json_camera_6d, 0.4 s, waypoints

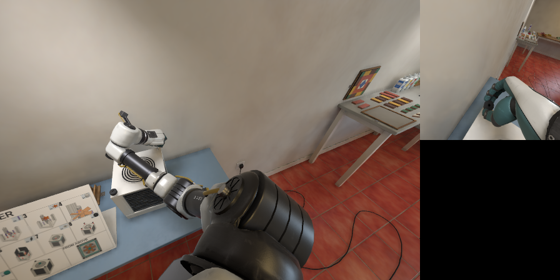R -264 13 790, -23 43 87, 85 -36 39, 17, tips 14 30 124, 24 60 125, 6 63 125, -10 43 56, -22 42 51. Base. Head -64 42. Camera 795, 0 -74 -67
{"arm": {"position": [-0.264, 0.013, 0.790], "rotation": [-0.481, -0.830, 0.283, 0.847, -0.357, 0.393], "gripper": 0.017, "thumb": [0.014, 0.030, 0.124], "index": [0.024, 0.060, 0.125], "middle": [0.006, 0.063, 0.125], "ring": [-0.010, 0.043, 0.056], "little": [-0.022, 0.042, 0.051]}, "base": [0.000, 0.000, 0.000], "head": [-1.115, 0.734]}

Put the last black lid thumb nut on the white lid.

{"arm": {"position": [-0.266, 0.020, 0.796], "rotation": [-0.481, -0.830, 0.283, 0.847, -0.357, 0.393], "gripper": 0.002, "thumb": [0.016, 0.043, 0.121], "index": [0.023, 0.054, 0.123], "middle": [0.005, 0.055, 0.122], "ring": [-0.010, 0.043, 0.056], "little": [-0.021, 0.042, 0.051]}, "base": [0.000, 0.000, 0.000], "head": [-1.113, 0.733]}
